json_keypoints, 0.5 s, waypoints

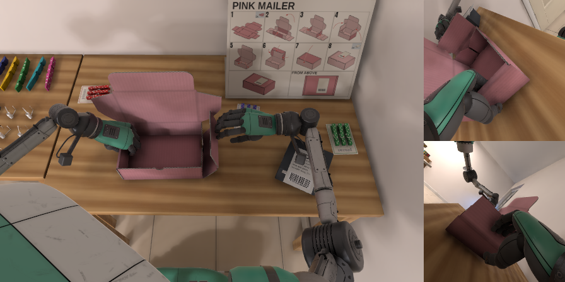R 514 -183 79, 7 74 -67, -12 68 73, 48, tips 15 16 124, 21 78 125, 4 81 125, -12 81 121, -28 83 109. L 499 110 19, 14 -1 -99, 8 100 1, 3, tips 16 -33 123, 19 -52 124, 4 -51 123, -12 -50 120, -27 -52 108. Base. Camera 110 -143 781, 49 0 -87, 0 -100 0
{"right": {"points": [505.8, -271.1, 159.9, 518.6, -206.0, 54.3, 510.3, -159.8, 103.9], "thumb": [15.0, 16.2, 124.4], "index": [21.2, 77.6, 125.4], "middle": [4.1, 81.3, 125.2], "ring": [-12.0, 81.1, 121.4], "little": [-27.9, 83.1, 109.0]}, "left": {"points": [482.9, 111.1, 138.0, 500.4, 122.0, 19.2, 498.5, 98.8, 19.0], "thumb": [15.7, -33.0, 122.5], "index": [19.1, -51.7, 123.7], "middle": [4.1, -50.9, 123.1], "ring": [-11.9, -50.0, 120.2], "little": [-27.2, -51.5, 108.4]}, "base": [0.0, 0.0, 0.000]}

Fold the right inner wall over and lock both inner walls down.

{"right": {"points": [497.9, -183.6, 168.2, 511.2, -128.2, 56.4, 503.0, -74.9, 105.8], "thumb": [15.1, 13.1, 124.3], "index": [21.1, 82.9, 125.6], "middle": [4.1, 80.7, 125.2], "ring": [-12.1, 81.7, 121.3], "little": [-27.9, 83.1, 108.9]}, "left": {"points": [483.7, 112.2, 129.1, 500.2, 121.5, 10.2, 498.6, 101.6, 10.1], "thumb": [17.7, -55.7, 113.7], "index": [19.8, -39.3, 118.6], "middle": [4.6, -45.0, 120.3], "ring": [-12.1, -48.5, 119.5], "little": [-27.1, -51.6, 109.2]}, "base": [-0.1, -0.1, 0.000]}
